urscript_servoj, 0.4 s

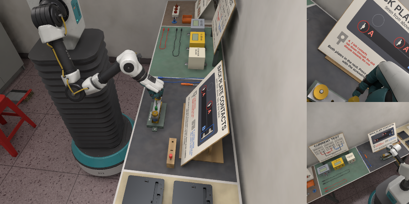R joints 8 20 119 13 -89 15, 458 -314 141, 0 0 -100, 99 -12 0, 2, tips 15 33 124, 16 58 126, 7 44 64, -10 41 58, -22 41 53. Torso joints 394. Base. Camera 505 -1077 877, -6 70 -71, 100 3 -5
servoj([0.1417, 0.3476, 2.0715, 0.2314, -1.5452, 0.2598])
rq_move(248)
set_thumb([0.015, 0.033, 0.124])
set_index([0.016, 0.058, 0.126])
set_middle([0.007, 0.044, 0.064])
set_ring([-0.010, 0.041, 0.058])
set_little([-0.022, 0.041, 0.053])
set_torso([0.394])
set_base([0.000, 0.000, 0.0000])

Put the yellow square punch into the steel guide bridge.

servoj([0.1324, 0.3407, 2.0541, 0.2283, -1.5175, 0.2458])
rq_move(255)
set_thumb([0.016, 0.041, 0.122])
set_index([0.018, 0.050, 0.123])
set_middle([0.007, 0.044, 0.065])
set_little([-0.021, 0.040, 0.053])
set_base([0.000, 0.000, 0.0001])
